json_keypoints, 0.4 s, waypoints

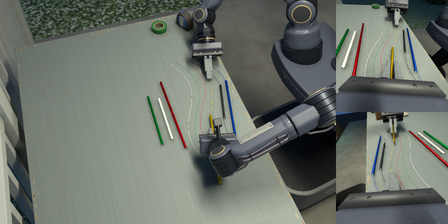R 474 -161 15, 31 78 -55, 93 -37 0, 0. L 588 67 25, -33 -76 -56, -92 40 0, 8. Camera 1057 714 1196, -25 -54 -80, -90 44 -2
{"right": {"points": [437.0, -254.3, 80.9, 464.9, -157.5, 15.0, 483.5, -164.9, 15.0]}, "left": {"points": [627.8, 157.8, 91.9, 575.3, 72.2, 24.7, 600.7, 61.1, 24.7]}}

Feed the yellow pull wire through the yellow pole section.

{"right": {"points": [437.1, -254.9, 79.8, 463.3, -157.8, 13.3, 485.4, -166.7, 13.3]}, "left": {"points": [605.6, 79.4, 85.0, 541.0, -0.6, 21.8, 562.9, -14.1, 21.8]}}
